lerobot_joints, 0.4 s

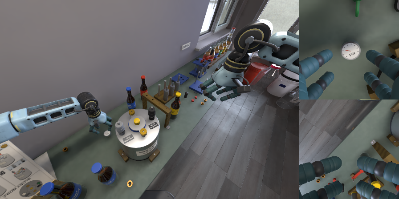R joints 118 61 -98 107 -72 101 139, 436 -260 1071, 0 0 -100, 2 100 0, 16, tips 18 -16 109, 19 17 109, -19 16 109, -19 -16 109. L joints 78 60 -95 105 -100 76 -26, 449 266 819, -1 0 -100, 31 -95 0, 45, tips 19 31 131, 19 -31 131, -19 -31 131, -19 31 131. Torso joints 667. Base. Head 0 45. Camera 135 0 1370, 70 0 -71, 0 -100 0
{"right_j1.pos": 117.5, "right_j2.pos": 60.6, "right_j3.pos": -98.1, "right_j4.pos": 107.3, "right_j5.pos": -72.2, "right_j6.pos": 100.9, "right_j7.pos": 138.9, "right_grip.pos": 15, "right_thumb_x.pos": 18.5, "right_thumb_y.pos": -16.0, "right_thumb_z.pos": 109.2, "right_index_x.pos": 18.6, "right_index_y.pos": 16.7, "right_index_z.pos": 108.7, "right_middle_x.pos": -18.6, "right_middle_y.pos": 16.4, "right_middle_z.pos": 108.9, "right_ring_x.pos": -18.6, "right_ring_y.pos": -16.3, "right_ring_z.pos": 108.8, "left_j1.pos": 77.5, "left_j2.pos": 60.5, "left_j3.pos": -95.3, "left_j4.pos": 105.4, "left_j5.pos": -100.2, "left_j6.pos": 76.3, "left_j7.pos": -25.8, "left_grip.pos": 41, "left_thumb_x.pos": 18.8, "left_thumb_y.pos": 30.7, "left_thumb_z.pos": 130.8, "left_index_x.pos": 18.6, "left_index_y.pos": -30.7, "left_index_z.pos": 131.0, "left_middle_x.pos": -18.6, "left_middle_y.pos": -30.6, "left_middle_z.pos": 130.9, "left_ring_x.pos": -18.6, "left_ring_y.pos": 30.6, "left_ring_z.pos": 130.8, "t1.pos": 667.2, "forward.pos": 0.0, "left.pos": 0.0, "turn_left.pos": 0.0, "pan.pos": -0.1, "tilt.pos": 45.0}

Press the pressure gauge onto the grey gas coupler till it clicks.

{"right_j1.pos": 117.5, "right_j2.pos": 60.6, "right_j3.pos": -98.1, "right_j4.pos": 107.3, "right_j5.pos": -72.2, "right_j6.pos": 100.9, "right_j7.pos": 138.9, "right_grip.pos": 15, "right_thumb_x.pos": 18.5, "right_thumb_y.pos": -15.9, "right_thumb_z.pos": 109.5, "right_index_x.pos": 18.6, "right_index_y.pos": 16.6, "right_index_z.pos": 108.9, "right_middle_x.pos": -18.6, "right_middle_y.pos": 16.5, "right_middle_z.pos": 108.8, "right_ring_x.pos": -18.6, "right_ring_y.pos": -15.9, "right_ring_z.pos": 108.1, "left_j1.pos": 75.9, "left_j2.pos": 58.9, "left_j3.pos": -98.9, "left_j4.pos": 103.1, "left_j5.pos": -102.4, "left_j6.pos": 71.3, "left_j7.pos": -25.4, "left_grip.pos": 41, "left_thumb_x.pos": 18.8, "left_thumb_y.pos": 31.5, "left_thumb_z.pos": 130.8, "left_index_x.pos": 18.6, "left_index_y.pos": -31.1, "left_index_z.pos": 131.1, "left_middle_x.pos": -18.6, "left_middle_y.pos": -31.0, "left_middle_z.pos": 130.9, "left_ring_x.pos": -18.6, "left_ring_y.pos": 30.9, "left_ring_z.pos": 130.9, "t1.pos": 667.2, "forward.pos": -0.1, "left.pos": 0.0, "turn_left.pos": 0.0, "pan.pos": -0.1, "tilt.pos": 45.0}
